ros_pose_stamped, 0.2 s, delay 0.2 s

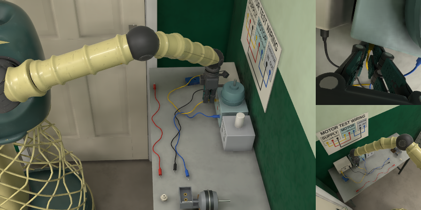R 898 -3 58, -1 0 -100, -11 -99 0, 11. Camera 457 -1335 1323, 11 72 -69, 99 -15 0
pose: {position: {x: 0.8976, y: -0.0035, z: 0.0584}, orientation: {x: 0.999, y: -0.055, z: -0.003, w: 0.000}}
gripper: {position: 0.0113}

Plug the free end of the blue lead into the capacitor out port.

pose: {position: {x: 0.8976, y: -0.0037, z: 0.0589}, orientation: {x: 0.998, y: -0.055, z: -0.004, w: 0.000}}
gripper: {position: 0.0281}
